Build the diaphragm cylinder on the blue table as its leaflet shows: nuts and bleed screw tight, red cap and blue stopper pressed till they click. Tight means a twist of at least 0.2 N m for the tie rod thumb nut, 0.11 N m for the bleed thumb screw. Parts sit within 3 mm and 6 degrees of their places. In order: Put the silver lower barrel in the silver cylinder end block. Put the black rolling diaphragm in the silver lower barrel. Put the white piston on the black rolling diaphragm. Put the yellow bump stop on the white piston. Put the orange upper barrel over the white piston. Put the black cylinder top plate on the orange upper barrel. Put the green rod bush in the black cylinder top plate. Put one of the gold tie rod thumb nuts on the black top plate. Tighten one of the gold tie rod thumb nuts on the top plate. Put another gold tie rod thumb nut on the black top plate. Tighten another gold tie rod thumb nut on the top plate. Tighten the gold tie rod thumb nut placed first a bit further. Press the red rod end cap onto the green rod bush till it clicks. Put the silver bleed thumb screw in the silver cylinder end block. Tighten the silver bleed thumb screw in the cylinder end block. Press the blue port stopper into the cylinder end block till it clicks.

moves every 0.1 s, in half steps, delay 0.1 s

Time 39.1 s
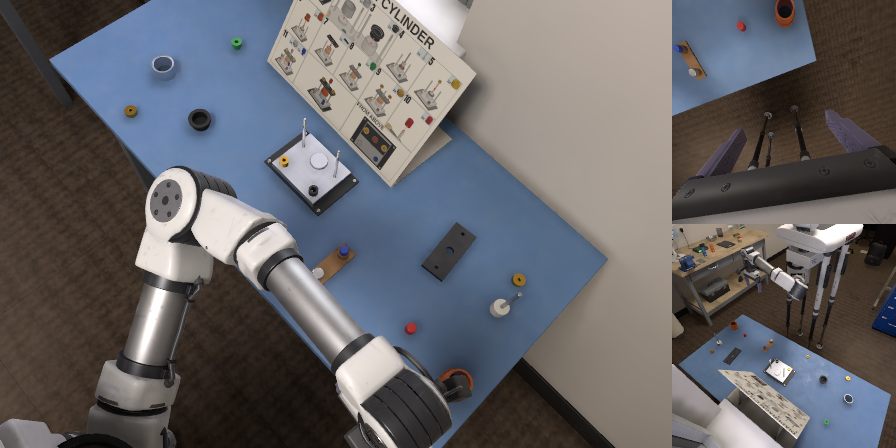C567 R527689257499600500560500420110e468657320

hold
B502502501
B506508504
B511516507
B517525511
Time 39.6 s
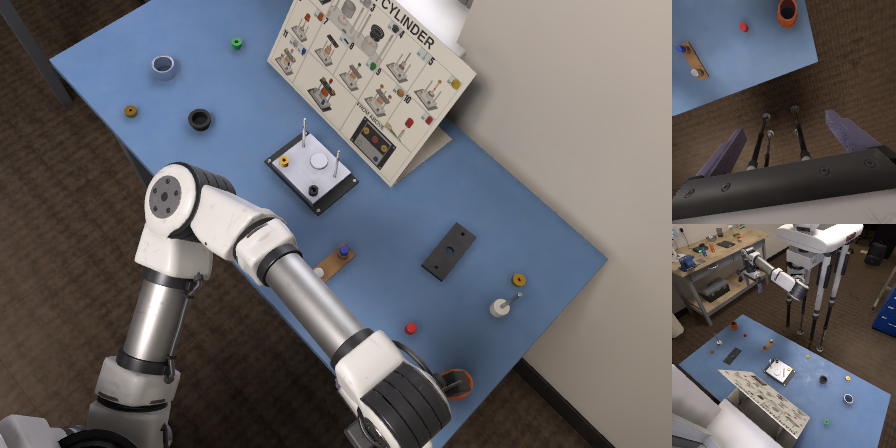C567 R527689260499600500560501420110e468657322

B522531514
B525536517
B527540518
B528541519
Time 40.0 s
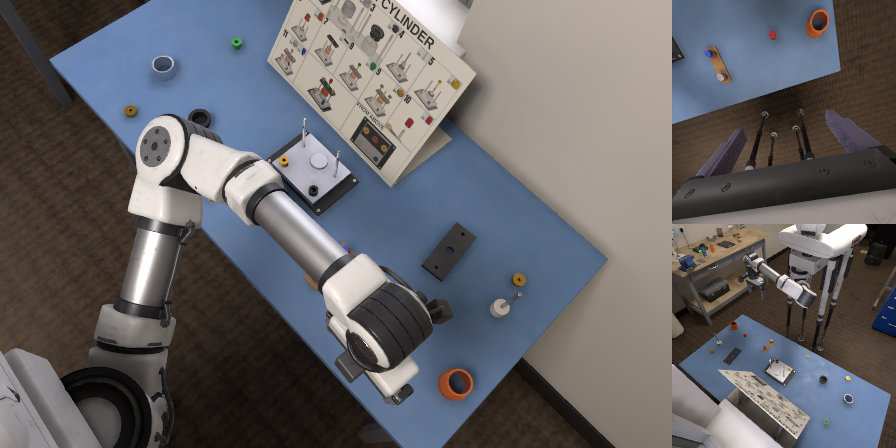C567 R524689281499600500564500423110e463657338

B528541519
B526538518
B523534515
B520528513
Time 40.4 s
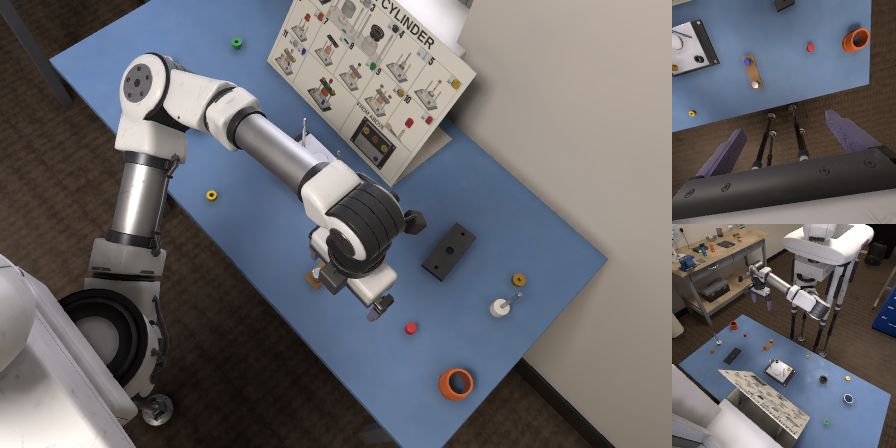C567 R518689308499600500568500426110e454657362

B515521510
B509513506
hold
hold
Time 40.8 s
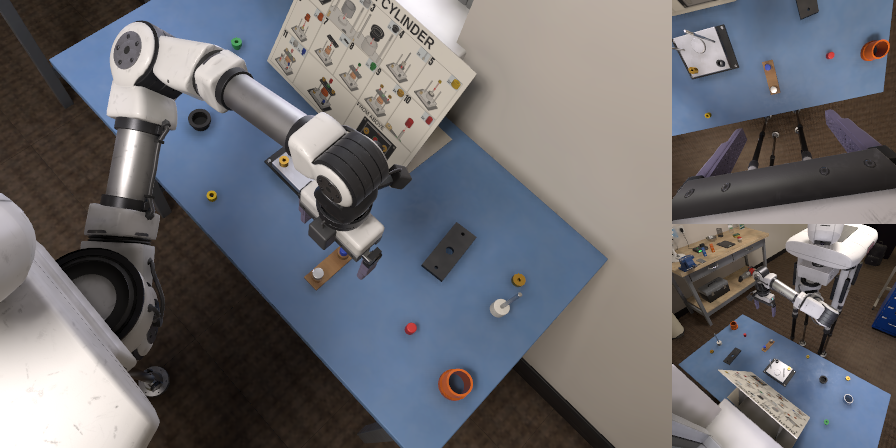C567 R515690321499600499569500428110e449657375

hold
hold
hold
hold
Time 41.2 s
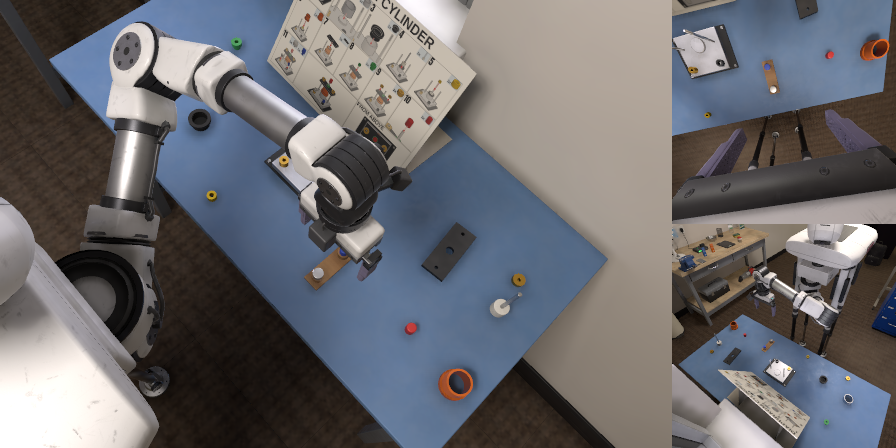C567 R515689320499600500569500428110e449657375

hold
R486508518500494500500
R471516541500486500495e444512509
R454524565500476500500e398500504
R442528581500472500492e380504499
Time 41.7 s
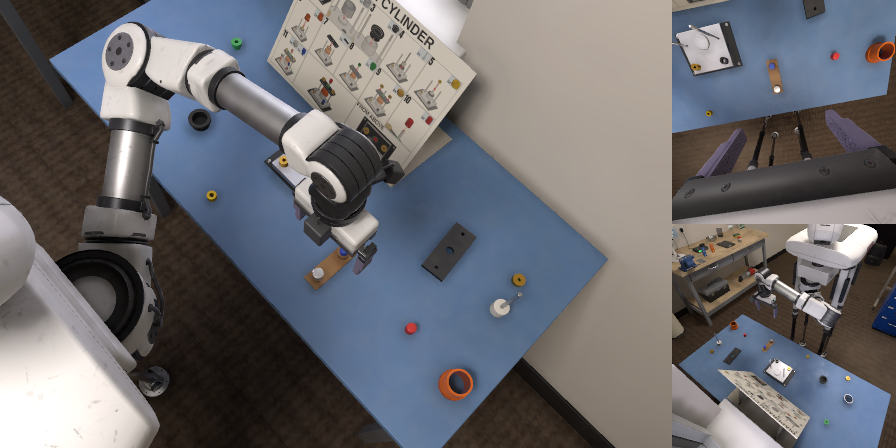C567 R513691324499600500572500431110e444659376

R436532590500468500500e378518495
R436532592500468500488e376508481
R434534590500468500500e383508473
R434532590502468500497e395520472
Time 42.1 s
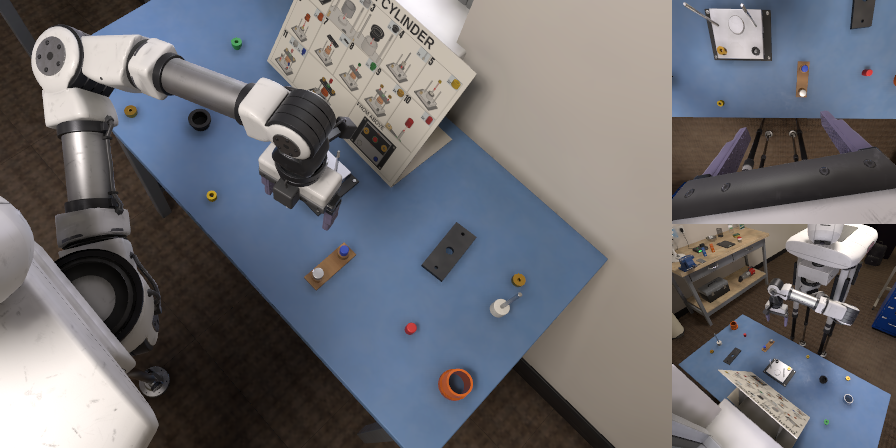C567 R500697341500600499586500448098e419661374

R436532590502468500500e405512466
R436532592500468502497e411498458
R436532592500468500500e421506460
R434532592502468500497e433520466
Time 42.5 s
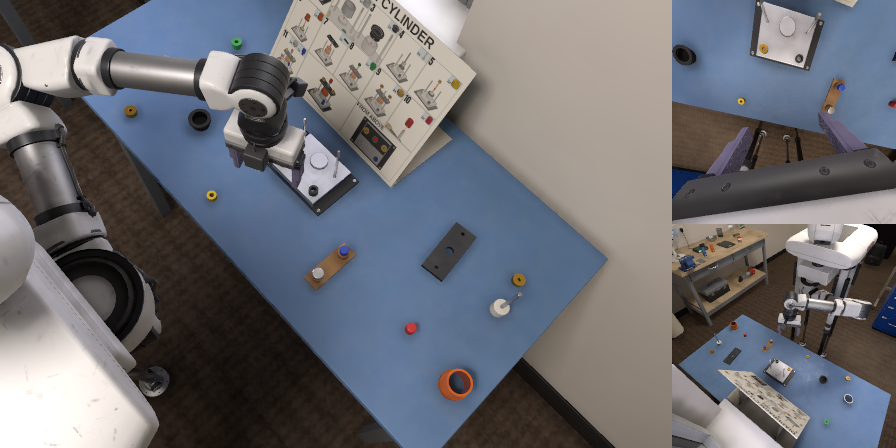C567 R487704360500600499595500469092e398663367

R436532592502468500500e443526471
R436532590500468500496e451524473
R436532590500468500500
R436534592502466500497
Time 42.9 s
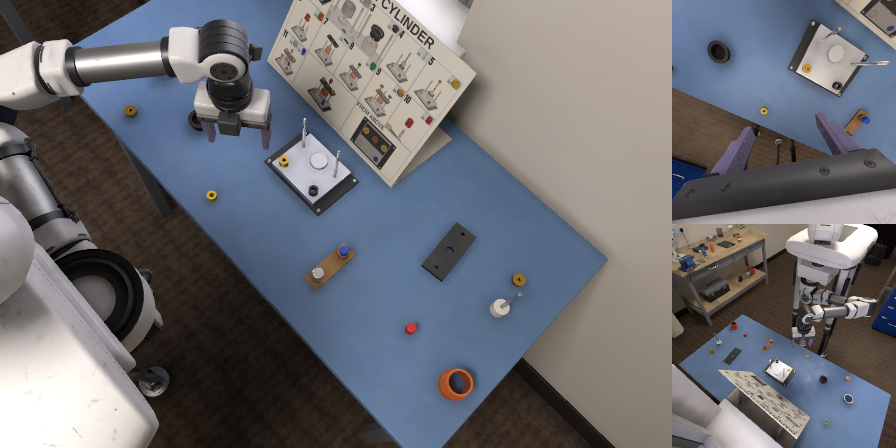C567 R473711378500600499600500492085e385667361

R436534592502466500500
R436532592500468500497
R436532592500468500500
R436532592502468502497
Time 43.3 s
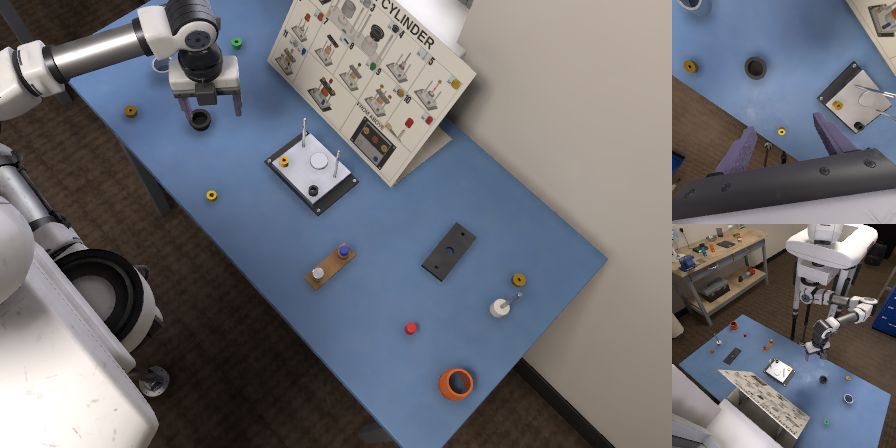C567 R460718397500600499599500515079e379672357

R436532592502468502500
R436532592502468500497
R438532591502468500500
R438534591502468500496
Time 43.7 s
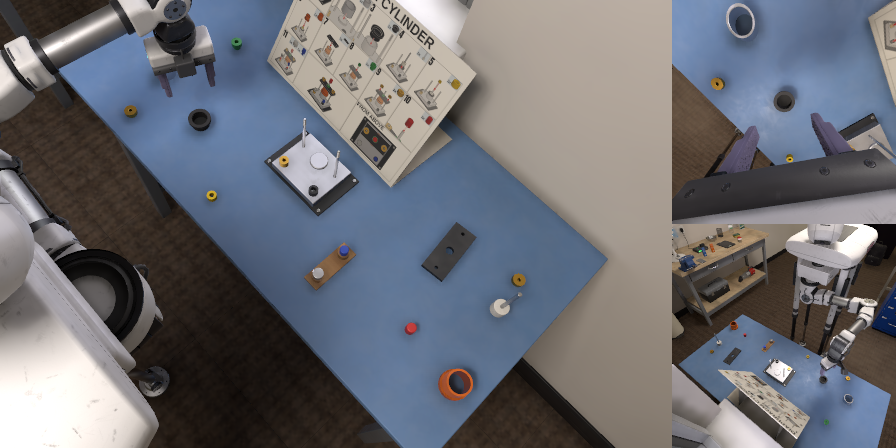C567 R446725416500600499593500537073e378676357

R438534591500468500500
R438534591500468500497
R440536589502470500500
R448540581502472500500
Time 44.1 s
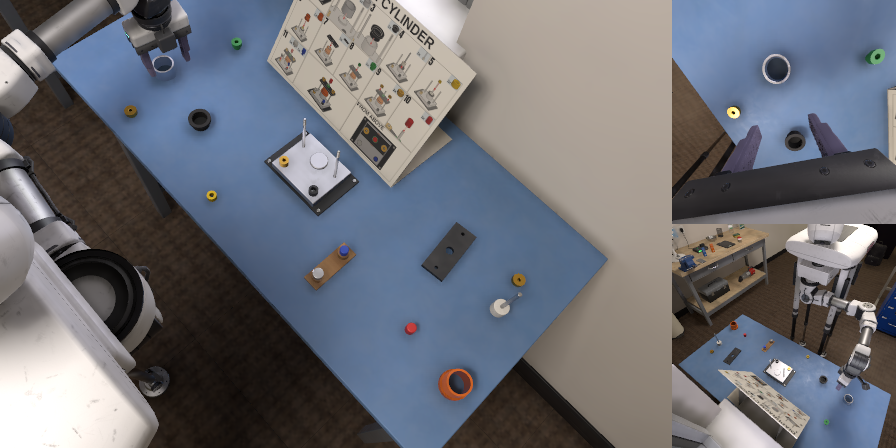C567 R432732434500600499582501558066e381679360

R465542555502482500500
R487538526502492500500
R500526508
R502514502
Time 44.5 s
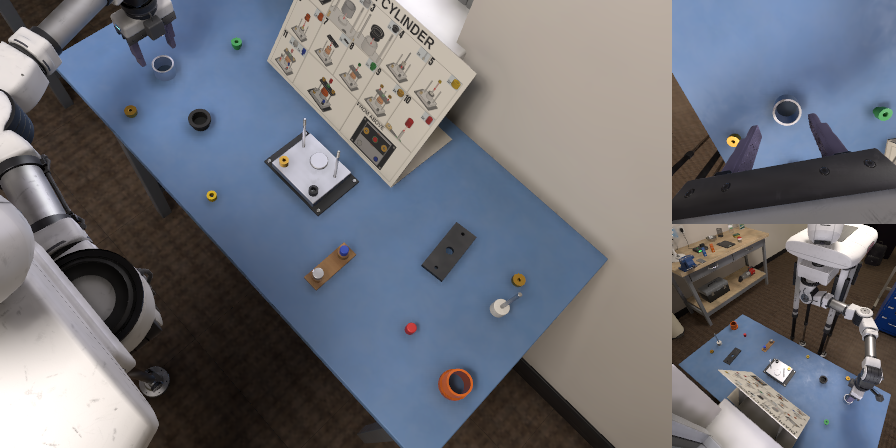C567 R424740446500600499573500568066e385684364

R502506502
R500502502500498500500
hold
hold
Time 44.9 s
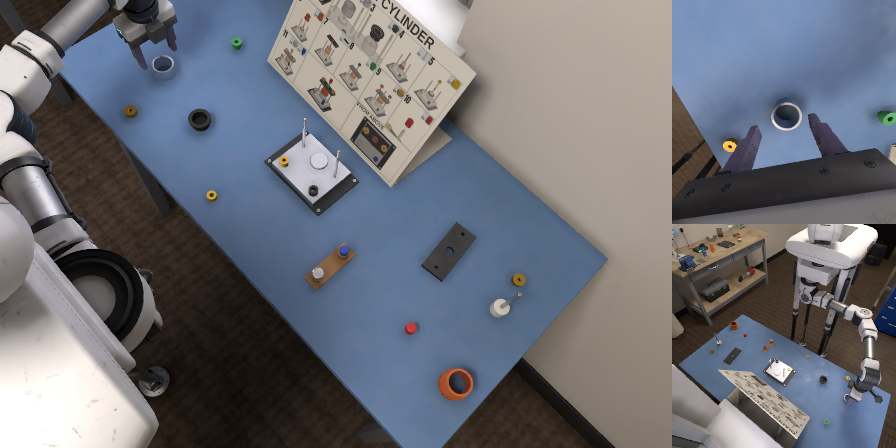C567 R424742446500600500573500569066e386685364

R502500500
hold
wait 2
R502518502500500500497
R506536504
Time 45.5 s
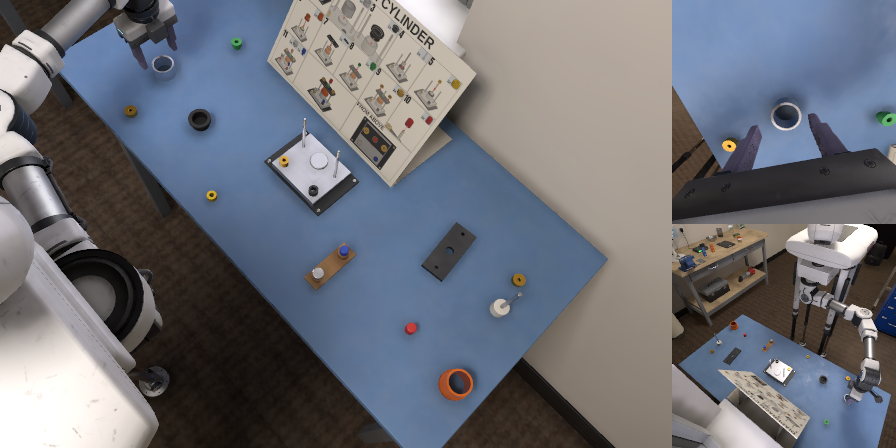C567 R424742446500600500572500569066e386685364

R506546504
R502540502
R500522500
R500508500
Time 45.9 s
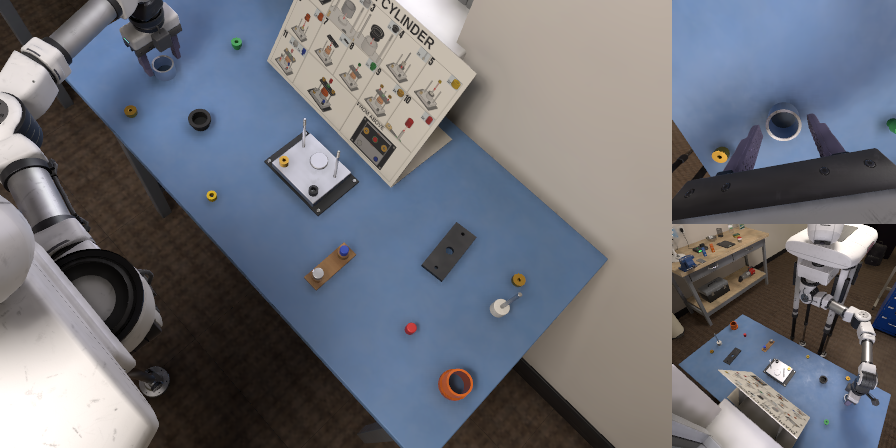C567 R425750447500600500572500569063e387689365

hold
R500500500500500500478
hold
hold
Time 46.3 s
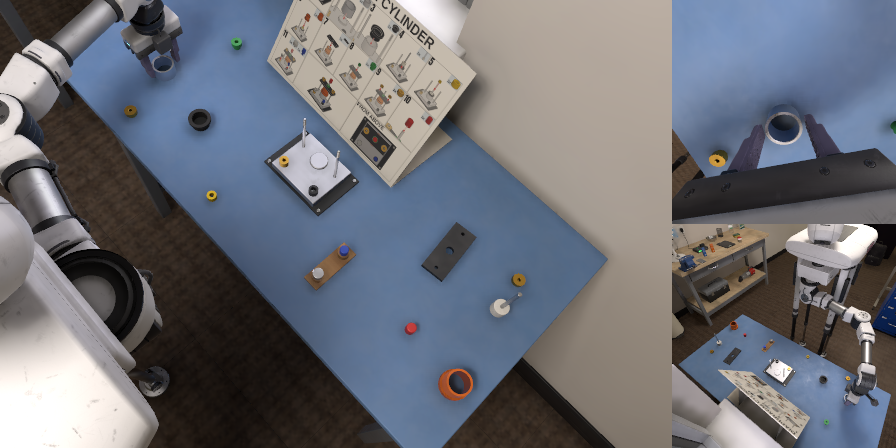C567 R425751447500600500572500569049e387689365

hold
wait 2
R504478498
R512454492
R535440475
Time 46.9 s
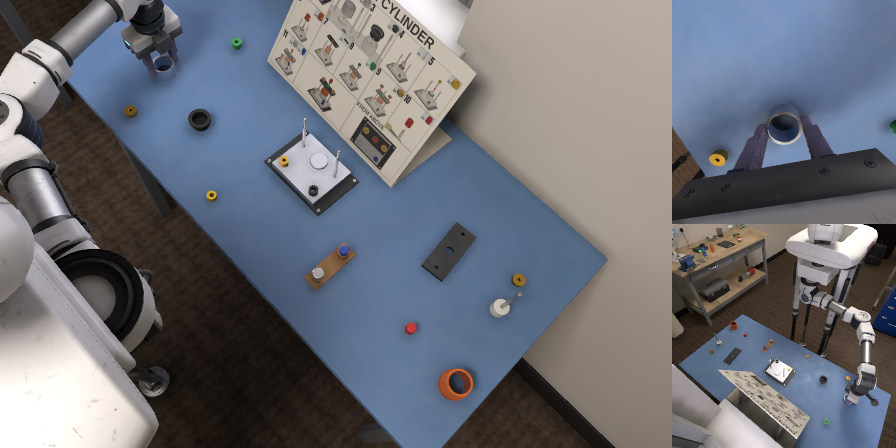C567 R425750447500600500572500569047e387688365

R561440459
R581450446
R587458442
R589464440
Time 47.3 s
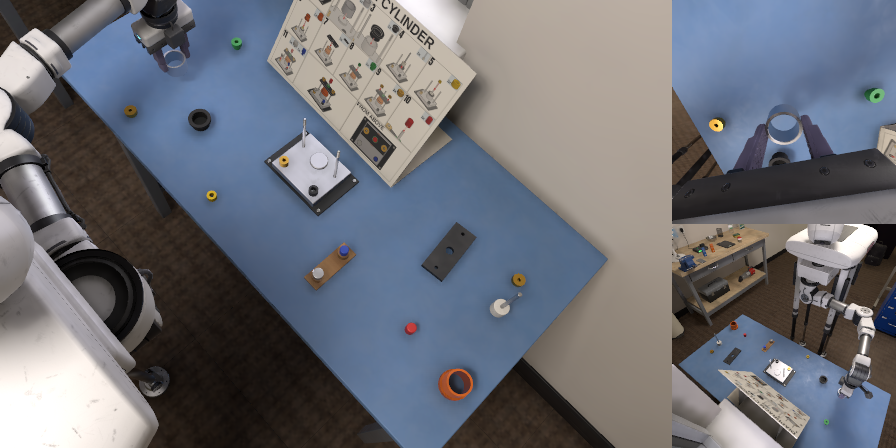C567 R436738440500600500572500569047e386682364

R591464440
R591464440
R591464440
R589464440
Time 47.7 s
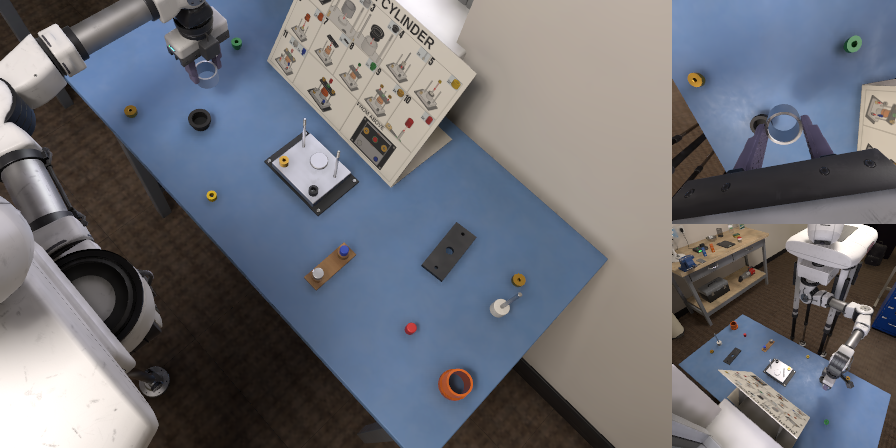C567 R455731427500600500572500569047e389677365

R591464440e536486519
R589464440
R591466442500502500500
R589466440
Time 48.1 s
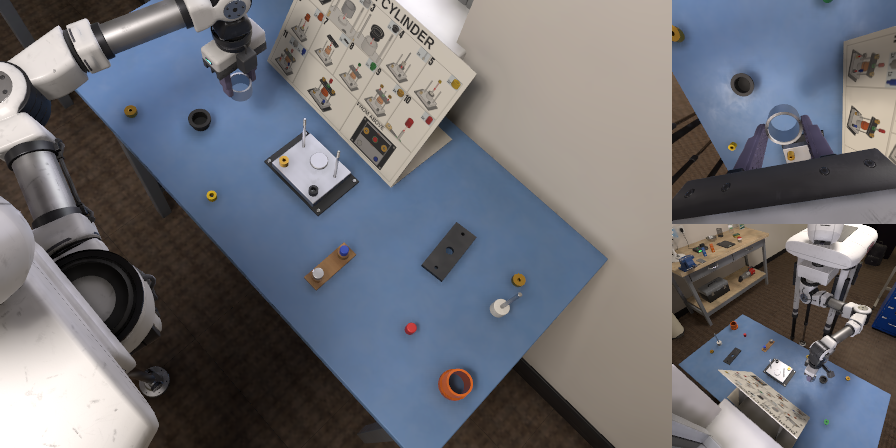C567 R473723415500600500572500569047e396674369

R591464440
R591464440
R591466440
R589468440
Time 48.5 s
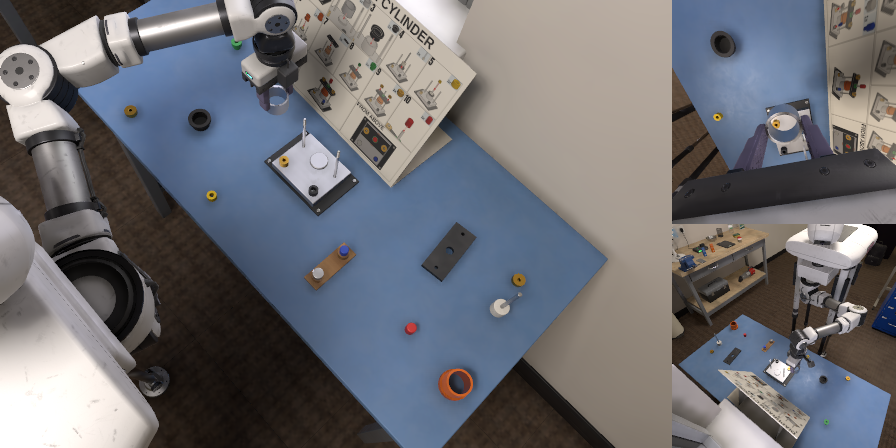C567 R492716403499600500573500569047e407668373

R587480444
R569522454
R545570471
R522598487
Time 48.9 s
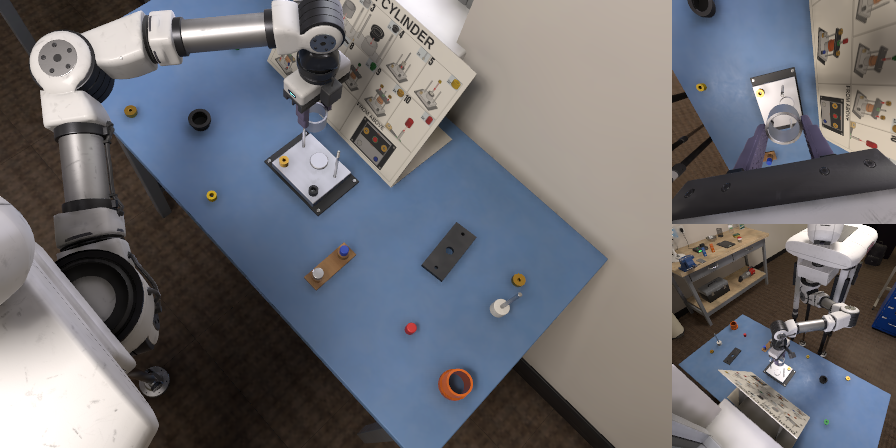C567 R509713391499600501573500569047e421665376

R508602496
R500580500
R498552500
R498528500
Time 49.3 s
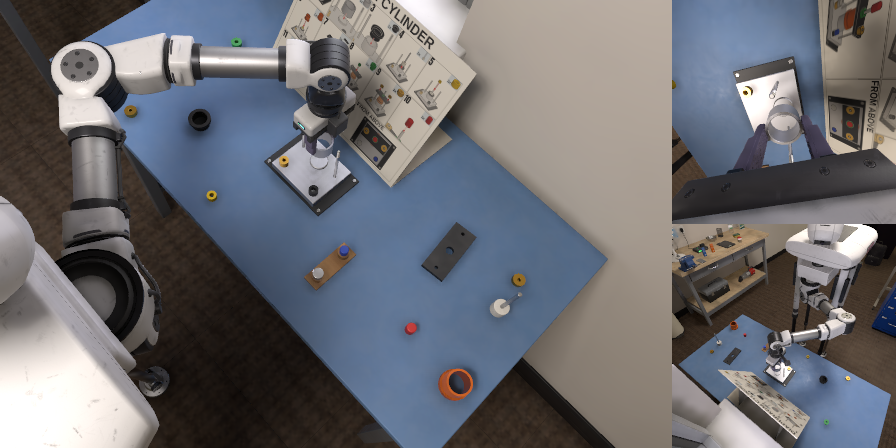C567 R512733390500600500573500569047e422674379

R500514500
R500506502
hold
R500500500
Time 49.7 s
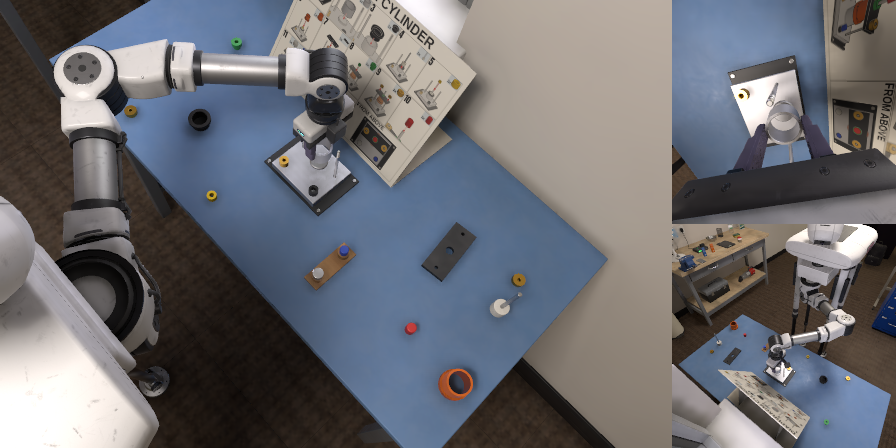C567 R512737390500600500573500569047e422676379

hold
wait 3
R498514500
R498528500
R500534500
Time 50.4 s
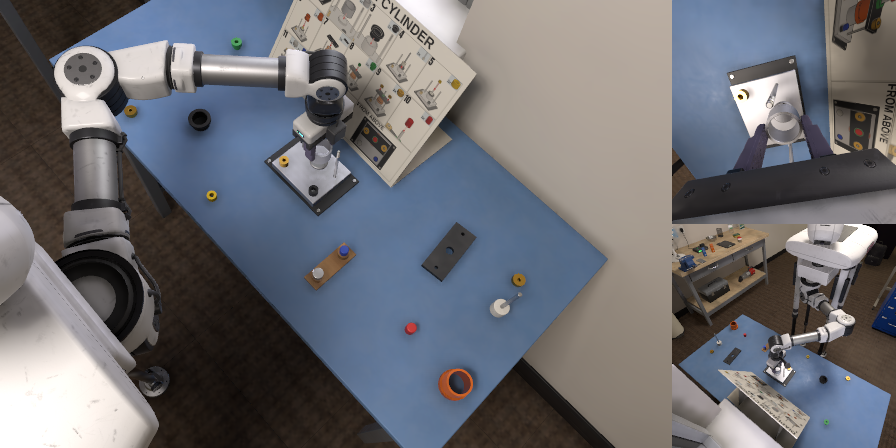C567 R512739390500600500573500569047e422676379

R500530500
R500526498498500498500
R500520500
R500510500500500500500
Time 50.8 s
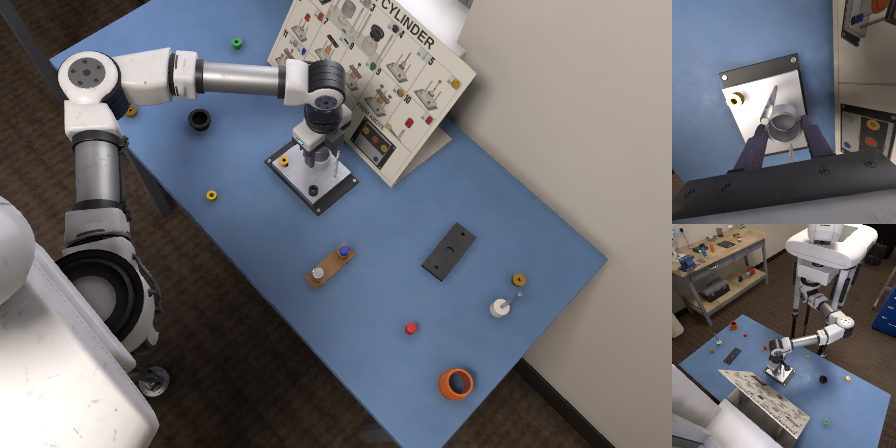C567 R512745390500600500573500569047e422680379

hold
R500502500
hold
R500502500500500500511
hold
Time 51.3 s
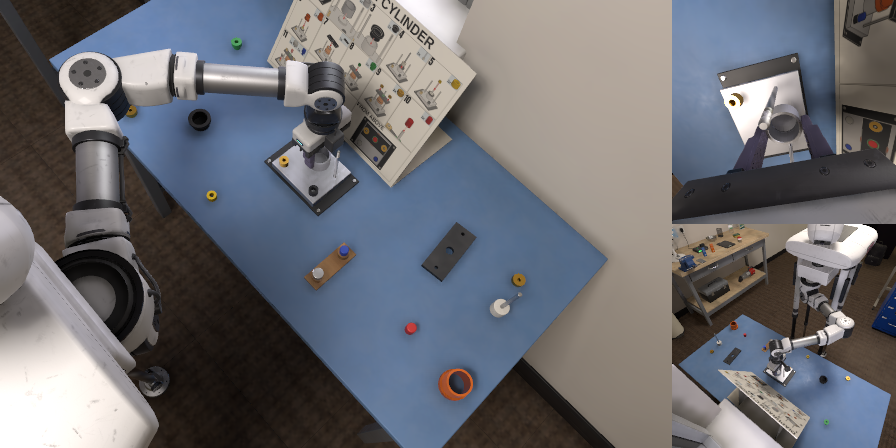C567 R512745390500600500573500569047e422680379

hold
hold
hold
hold
R500478500
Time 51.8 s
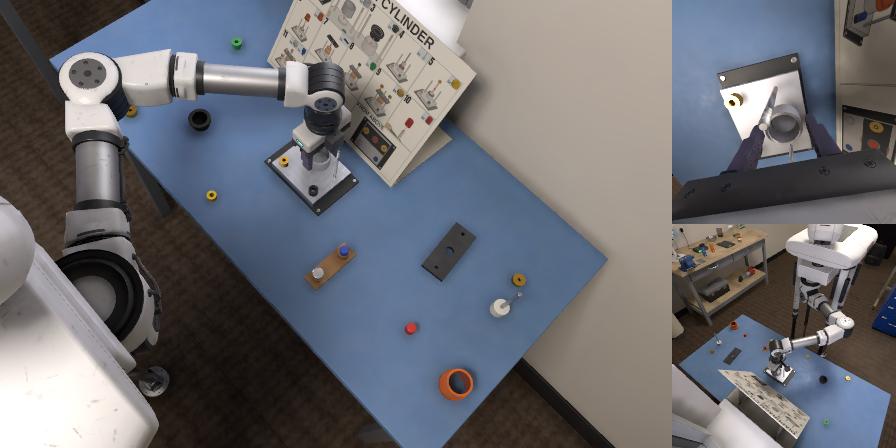C567 R512746390500600500573500569058e422680379

R496454496
R482434484
R461434471
R431460478
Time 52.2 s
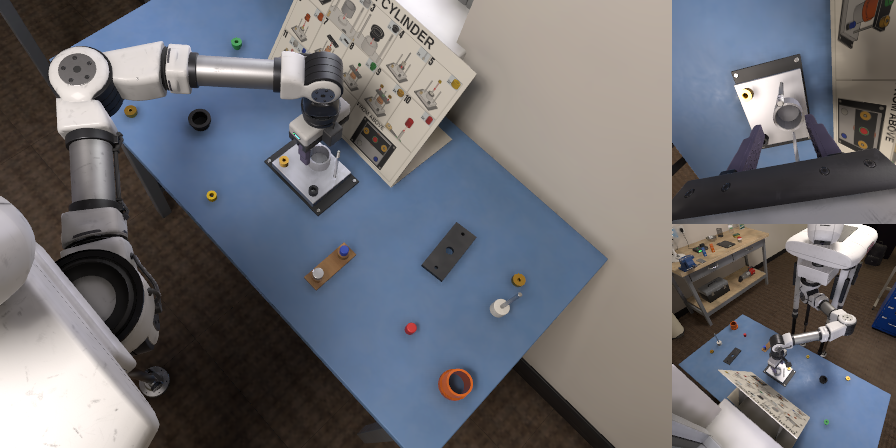C567 R509736388500600500573500568058e420676378

R408490496500500500503
R398508522
R399508542500500502504
R401508552
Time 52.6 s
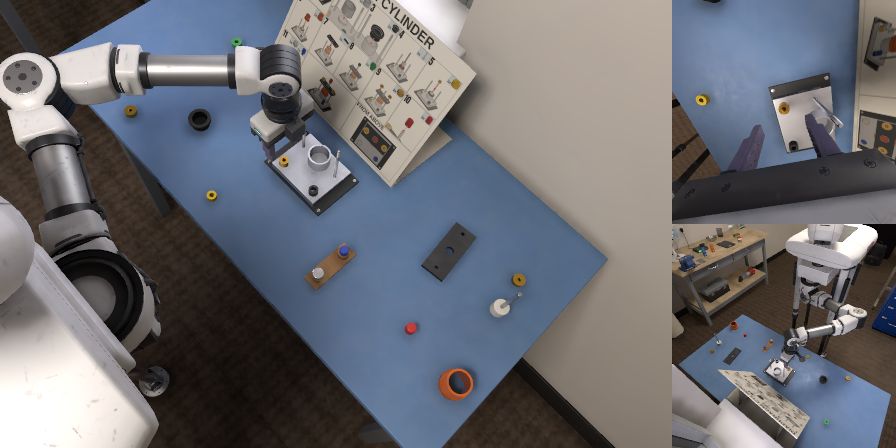C567 R491733388501600500573499569058e404674373

R403508556
R403510558
R401508560500500500503
R401508558
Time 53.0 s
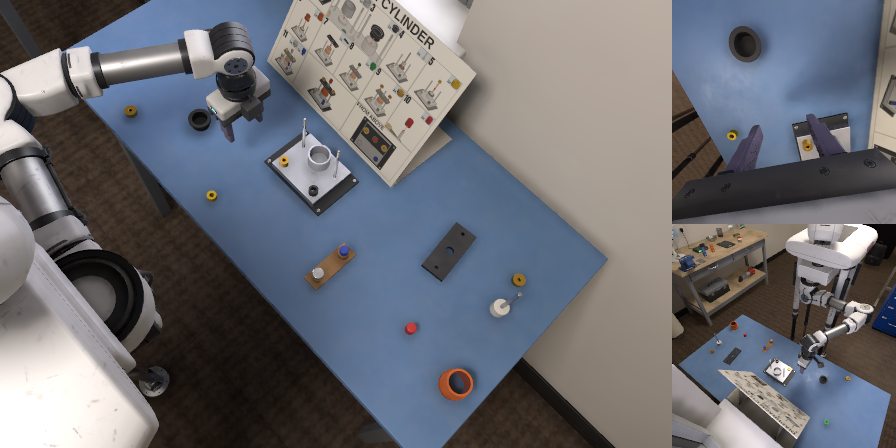C567 R471735400500600500573500569065e389676365

R403510556
R413526552
R427544544
R455548527
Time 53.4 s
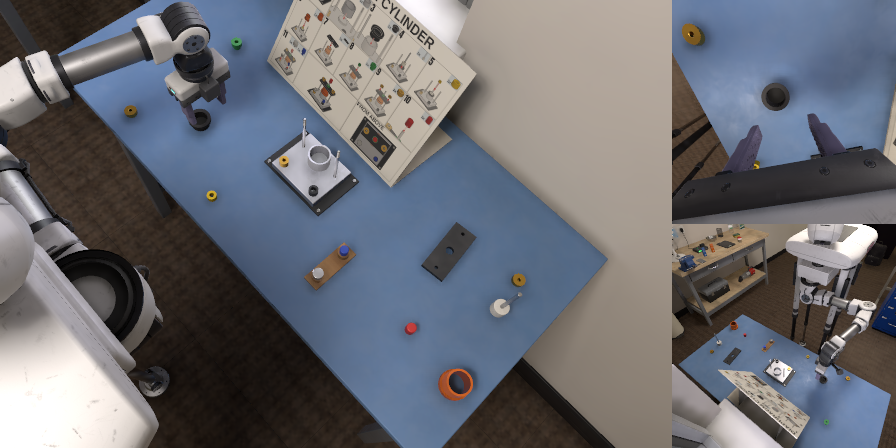C567 R452739411500600500573500568065e379679358

R480540512
R496526504
R500514502
R500506500
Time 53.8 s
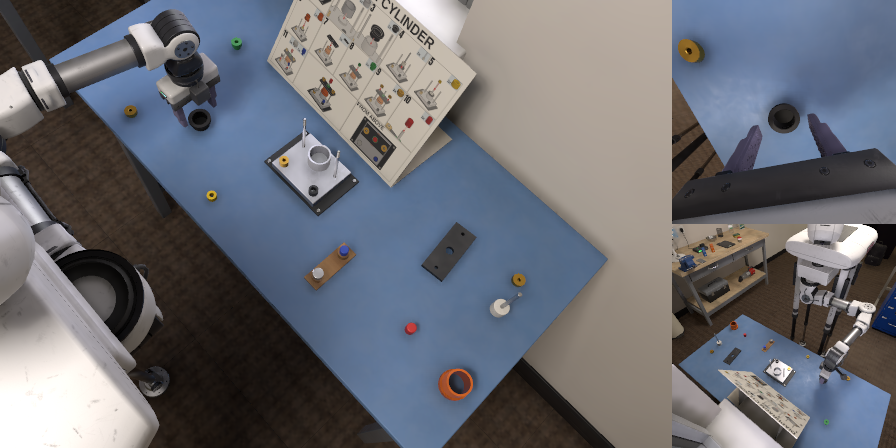C567 R448746414500600500573500568065e377683357

hold
hold
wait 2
R500510500500500500496e502512502
R500522500
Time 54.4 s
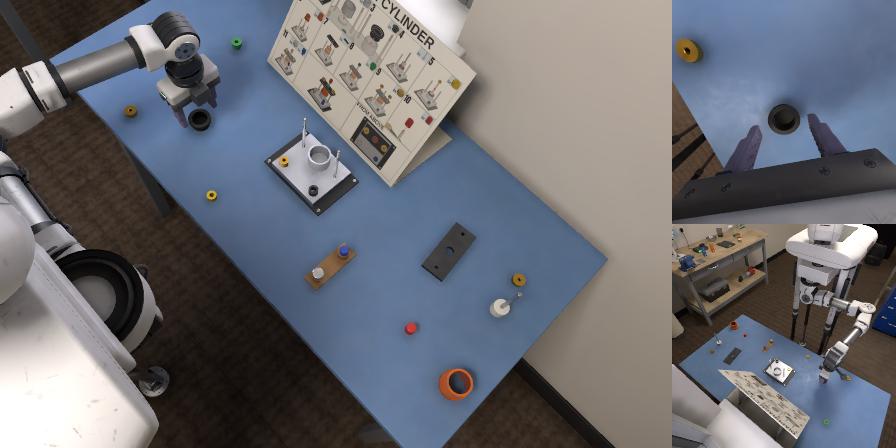C567 R448747413500600500573500568065e377683357

R500526500
R500522500
R500514500
hold
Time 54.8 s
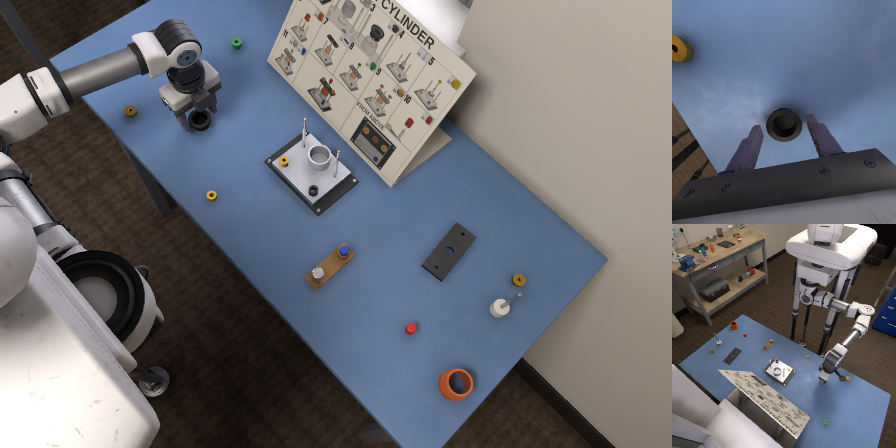C567 R447752413500600500573500568061e377686357

hold
R500500500500500500477
hold
hold
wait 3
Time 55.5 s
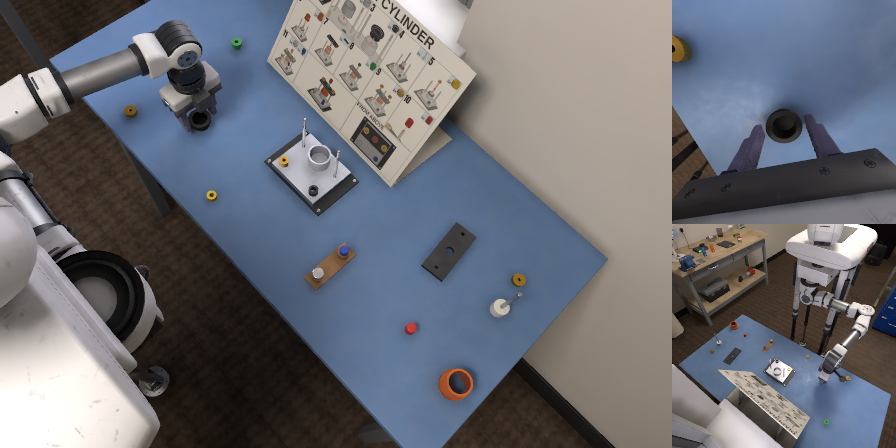C567 R448752413500600500573500568049e377687357

hold
hold
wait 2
R510482494
R526464485
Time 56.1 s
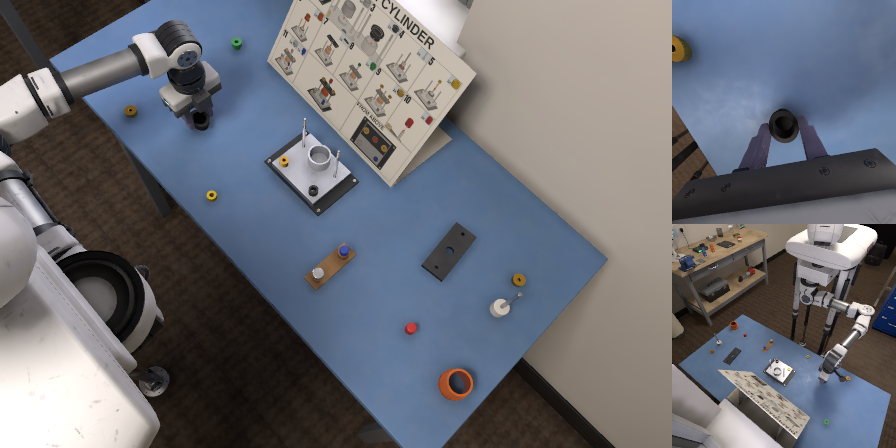C567 R448752413500600500573500568038e377687357

R553456469
R579460452
R595464446
R597468444
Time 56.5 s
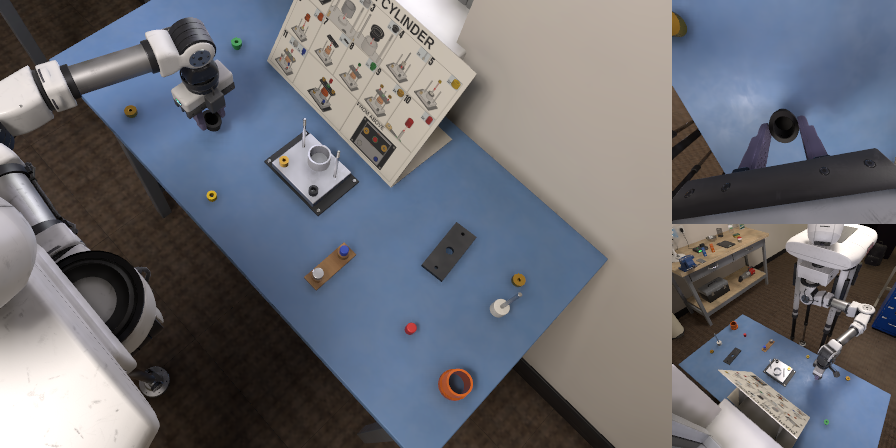C567 R457744408500600500573500568038e380682360

R597470444
R595470442
R597470442
R597470444
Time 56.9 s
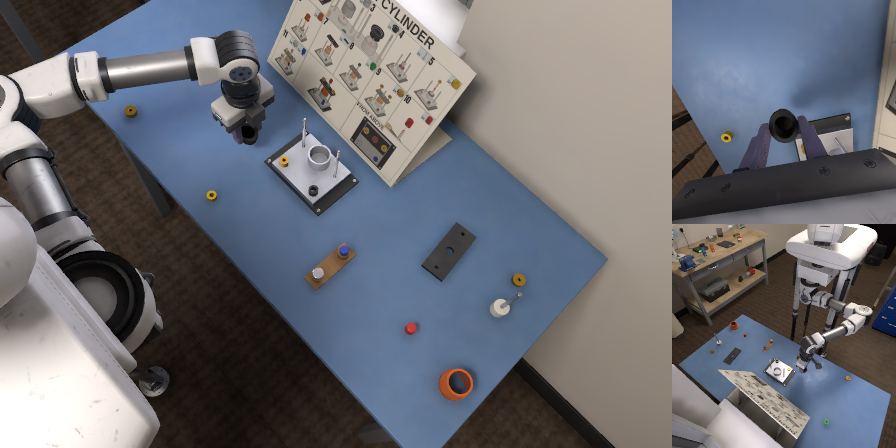C567 R477738396500600500573500569038e392678367

R599470448
R599468458
R598466488
R590472518
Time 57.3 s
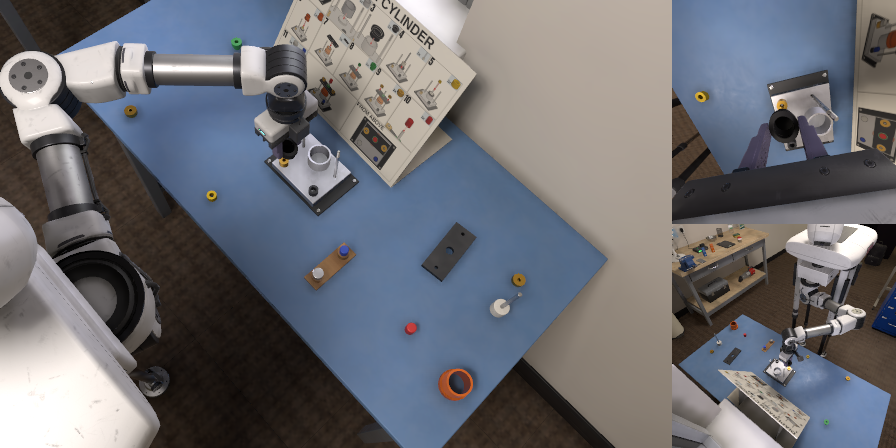C567 R498731386500600500573500569038e408673374

R563496527
R530518519
R508520510
R502512504
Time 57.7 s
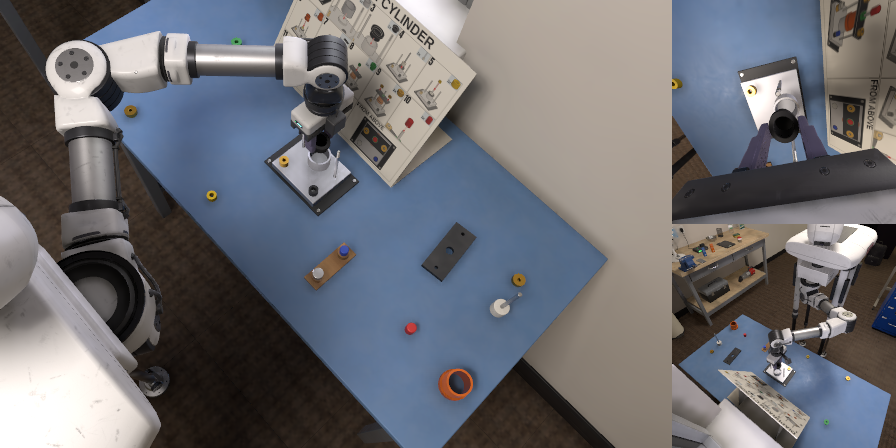C567 R511730389499600500573500569038e421672378

R502506502
hold
hold
hold
